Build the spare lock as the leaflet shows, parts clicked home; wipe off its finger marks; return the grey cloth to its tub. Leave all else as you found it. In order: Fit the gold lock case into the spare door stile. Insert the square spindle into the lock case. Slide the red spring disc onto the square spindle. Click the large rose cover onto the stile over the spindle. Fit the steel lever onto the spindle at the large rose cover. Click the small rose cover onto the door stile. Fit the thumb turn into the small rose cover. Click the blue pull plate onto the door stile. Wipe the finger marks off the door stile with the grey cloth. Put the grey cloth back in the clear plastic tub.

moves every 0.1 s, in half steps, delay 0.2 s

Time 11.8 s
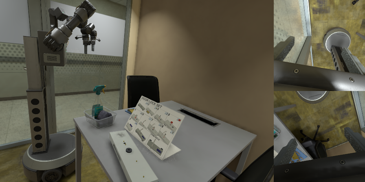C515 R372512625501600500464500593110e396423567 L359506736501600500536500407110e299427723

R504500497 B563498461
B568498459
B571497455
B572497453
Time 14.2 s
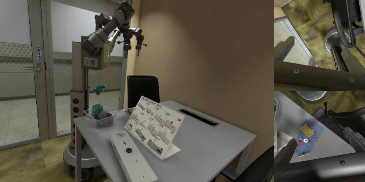C515 R473512609500600500504500600110e470423547 L505506717500600500496500400110e442427728

R507512496500502500460
R512526493500506500460
R516544488500514500460
R520554486499526498500
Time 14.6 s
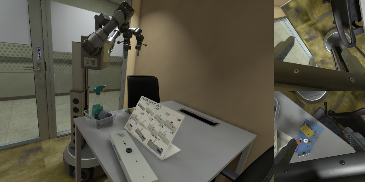C515 R473513609500600500504500600110e471424547 L504506717500600500496500400110e442427729

R521558485497544499460
R523558484497558499463
R523560484496568498500
R523558484497574495500
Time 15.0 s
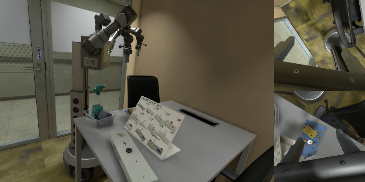C515 R477523607500600499522501597068e477430548 L504506717500600500496500400110e442427729

R521554485497576495500
R520554486497576495500e526536508
R521554485497574495500e524536509
R521556485499576494500e526540508
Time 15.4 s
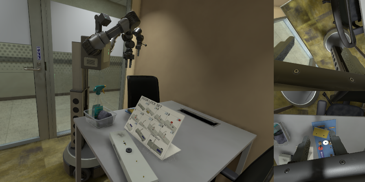C515 R482535604501600496568502574045e484438550 L504506717500600500496500400110e442427729

R521556485499576494500
R522556487499576494500
R522554487498574492500
R521554485499576491500
